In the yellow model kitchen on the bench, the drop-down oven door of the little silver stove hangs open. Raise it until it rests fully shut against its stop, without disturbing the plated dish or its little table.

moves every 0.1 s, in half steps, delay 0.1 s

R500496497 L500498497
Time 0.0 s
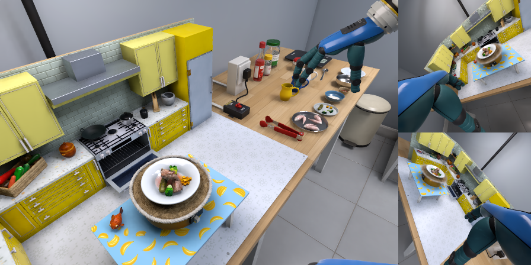C539 R567562366500600500404500530096t515488623i521606624m504606625e670531346 L522562258500600500595500470096t515512623i521394624m504394625e532531169

Rt507504501i500503499m500501500
Rt537527501i501509496m500509499
R503498498t558557487i503525486m500522495
Rt550582467i505530479m500539482
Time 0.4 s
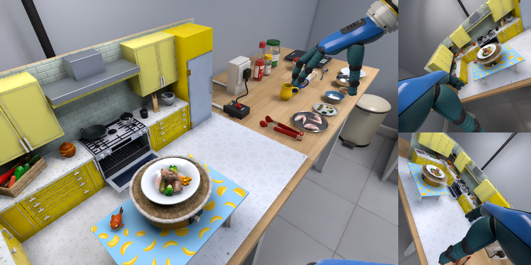C539 R567562366500600500404500530095t539502625i522611622m504612625e670531346 L522562258500600500595500470096t515512623i521394624m504394625e532531169

Rt510588453i504528478m500535479
Rt485562464
R500496497i501508491m500509491
Ri501503496
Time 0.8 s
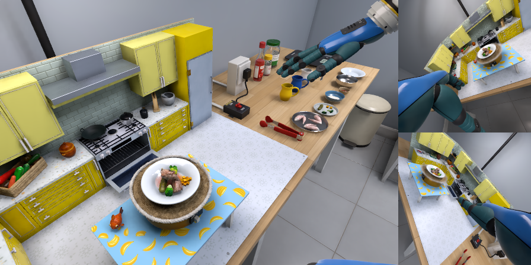C539 R567562366500600500405500530035t566596579i526641600m504651604e670531346 L522562258500600500595500470096t515512623i521394624m504394625e532531169

Rt492505498i501501499
R489510498501496502500i500501499
R470532500501492504500
R448558503499486506500t499501499i500501498
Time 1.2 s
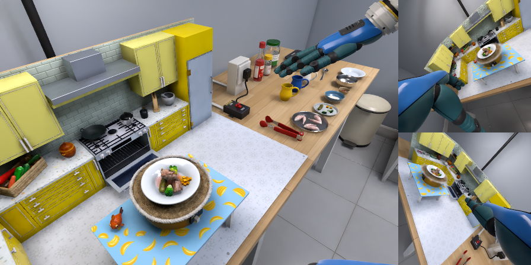C539 R566564366500600500404500528029t556603575i527642599m504653602e670531346 L522562258500600500595500470096t515512623i521394624m504394625e532531169

R433574507500482507500 L502498499
R425580510501482509500
R424582511501482509500i500501499
R425582510500480510500i500501499
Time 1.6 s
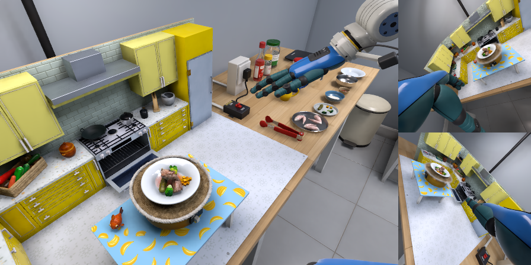C539 R553578367495600500402495518028t556604575i526640601m504653602e662537354 L522562258500600500595500470096t515512623i521394624m504394625e532531169

R425582510500480510500
R425582510500480510500i500502498
R423582509503480510500i500502497
R423582509503480510500i500501498
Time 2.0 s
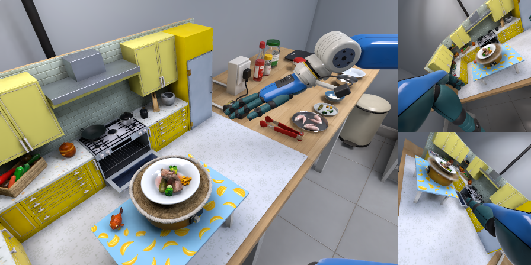C539 R537595370489599498401490504029t556604575i526642599m504653602e651550364 L522562258500600500595500470096t515512623i521394624m504394625e532531169

R425582510501482509500
R426582507500482510500i500500499
R426582507500480510500i500501499
R425582505503480510500i500501499
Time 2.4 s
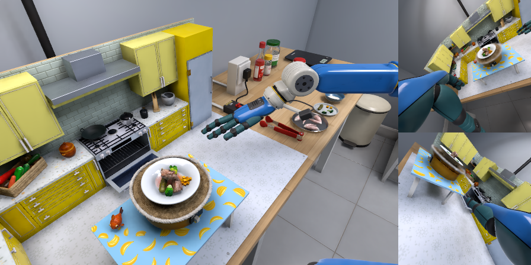C539 R522611372484599496402484491027t556604575i526639602m504653602e637566369 L522562258500600500595500470096t515512623i521394624m504394625e532531169

R425582503501480509500i501504495
R427576499501482509500
R433570497501484509500
R444560494501488509500e437552481
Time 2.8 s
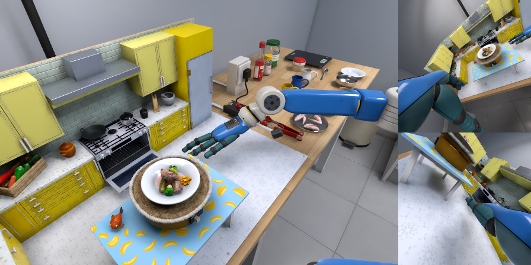C539 R508627373479598494405478479028t556604575i526641601m504653602e623583369 L522562258500600500595500470096t515512623i521394624m504394625e532531169

R457548492501492504500
R473528493i500503496
R488510494501498502500
hold
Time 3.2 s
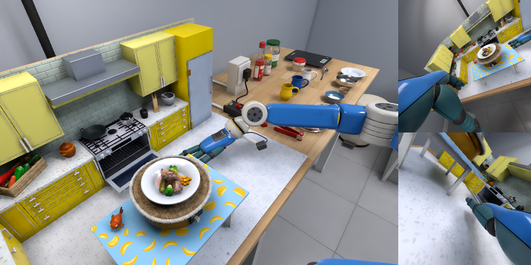C539 R500636372477597493407476474028t556604575i526640601m504653602e613590365 L522562258500600500595500470096t515512623i521394624m504394625e532531169

hold
hold
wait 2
R500494497
R503492498
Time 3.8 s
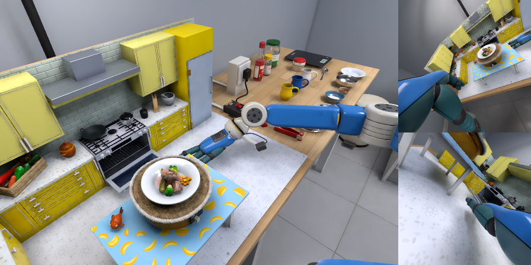C539 R500636371477597493407476473028t556604575i526641601m504653602e613591365 L522562258500600500595500470096t515512623i521394624m504394625e532531169

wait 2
R500496497
hold
R496496495
R477504489
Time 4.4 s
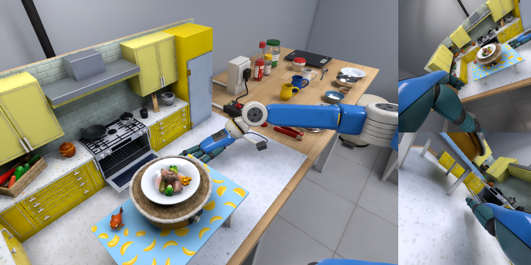C539 R500636371476597493407476473028t556604575i526641601m504653602e613591365 L522562258500600500595500470096t515512623i521394624m504394625e532531169

R454510481
R444510477
R447502482
R462488488
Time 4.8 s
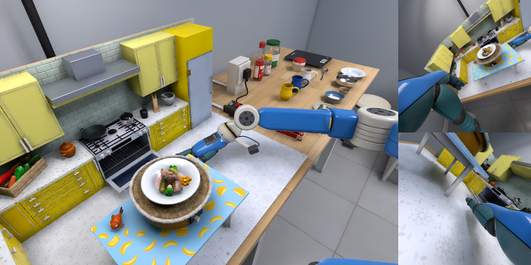C539 R493638369477597493407476473028t556604575i526641601m504653602e606593363 L522562258500600500595500470096t515512623i521394624m504394625e532531169

R475476493
R489462498
R494454499
R494448505
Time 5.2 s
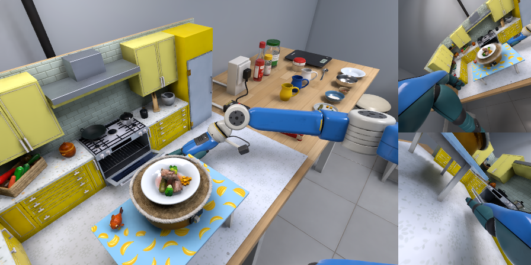C539 R487635368477597493407476473028t556604575i526641601m504652602e600592360 L522562258500600500595500470096t515512623i521394624m504394625e532531169

R489450508m500501500
R483456515
R480462517
R475468520m500501499
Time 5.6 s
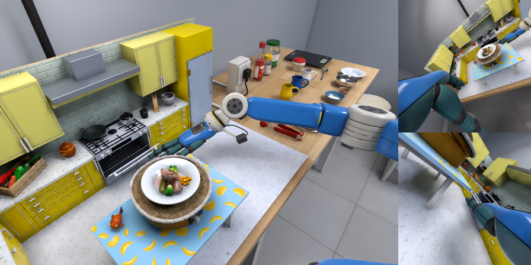C539 R485626370477597493407476473028t556604575i526641601m504653602e597588360 L522562258500600500595500470096t515512623i521394624m504394625e532531169

R474472522
R475480520
R480488517
R482492516
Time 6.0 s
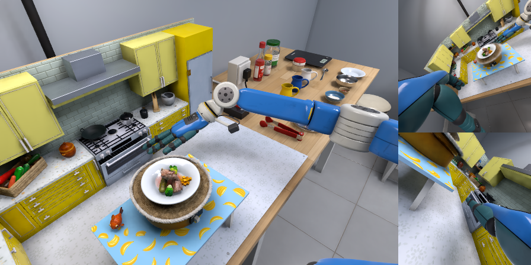C539 R480622374477597493407476473028t556604575i526641601m504653603e588585355 L522562258500600500595500470096t515512623i521394624m504394625e532531169

R485496513m499502498
Rm499500499
Rm497499501
Rm497501498
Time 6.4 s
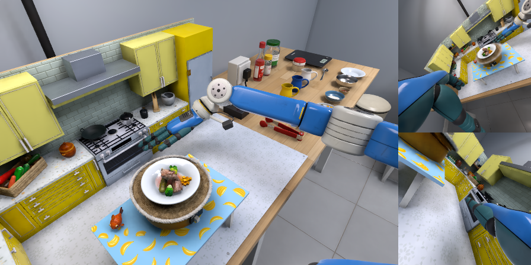C539 R477622377477597493407476473028t556604575i526641601m506653603e581583350 L522562258500600500595500470096t515512623i521394624m504394625e532531169

hold
R502496499500502500500m499504494
Rm499504494
Rm498504493
Rm498504493
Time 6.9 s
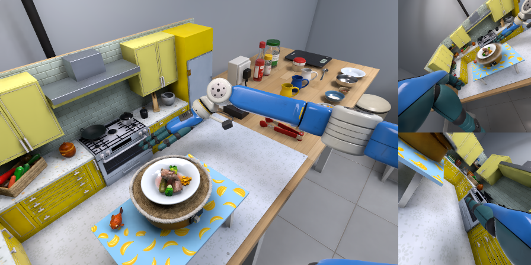C539 R476621377477597493407476473027t556604575i526641601m505651606e581582350 L522562258500600500595500470096t515512623i521394624m504394625e532531169

R500496500m498504492
R498496501m498505491
hold
Rm495508489
hold
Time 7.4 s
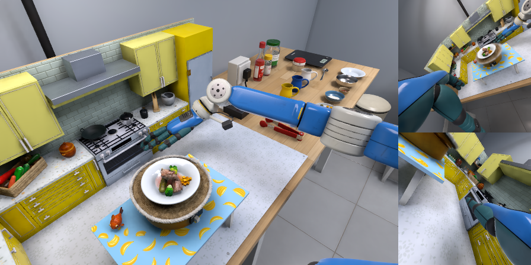C539 R477622378477597494407476473026t556604575i526641601m507648606e580582349 L522562258500600500595500470096t515512623i521394624m504394625e532531169

R496486495m493510489
R499486496m493510488
R519484491m492510488
R545478490
R578464498m493509488e609506572
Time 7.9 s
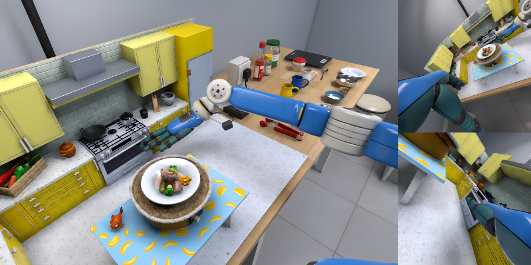C539 R477623378478597494407477472027t556604575i526641601m506650604e582583351 L522562258500600500595500470096t515512623i521394624m504394625e532531169

R600452509m496504495e621490568
R606440517m502497506
R599426517m505494510
R581418516
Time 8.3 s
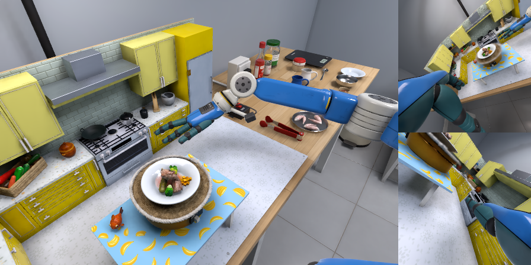C539 R494615379476597494407476474031t556604575i526641601m499658594e604582364 L522561258500600500595500470096t515512623i521394624m504394625e532531169

R564420510
R538444505
R517474500
R503494498
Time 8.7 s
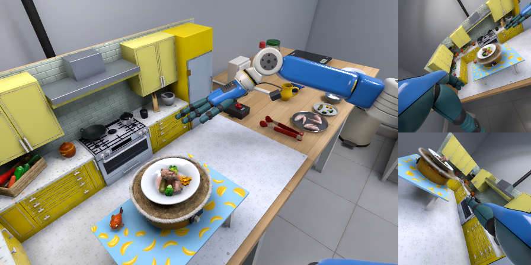C539 R506601382476597494407475474028t556604575i526641601m504653602e615576368 L522562258500600500595500470096t515512623i521394624m504394625e532531169

hold
hold
hold
hold
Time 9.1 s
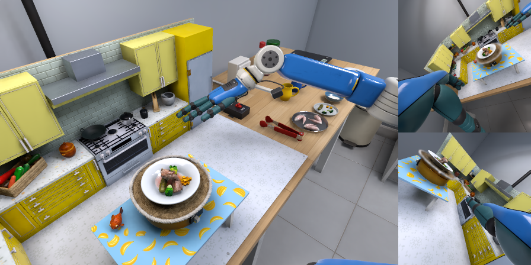C539 R506601382477597493407476474028t556604575i526641601m504653602e616576368 L522562258500600500595500470096t515512623i521394624m504394625e532531169

R502496496
hold
hold
hold
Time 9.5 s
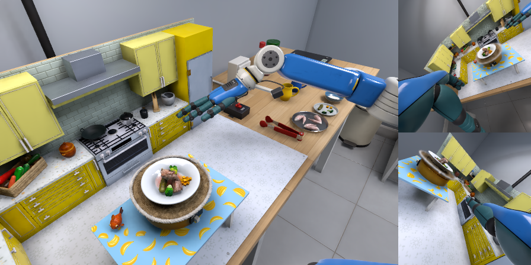C539 R506601381477597493407476474028t556604575i526641601m504653602e616576368 L522562258500600500595500470096t515512623i521394624m504394625e532531169

hold
hold
hold
hold
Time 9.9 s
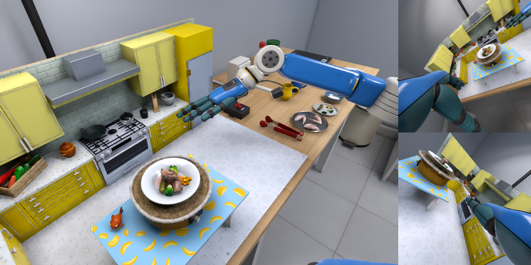C539 R506601381477597493407476474028t556604575i526641601m504653602e616576368 L522562258500600500595500470096t515512623i521394624m504394625e532531169

done
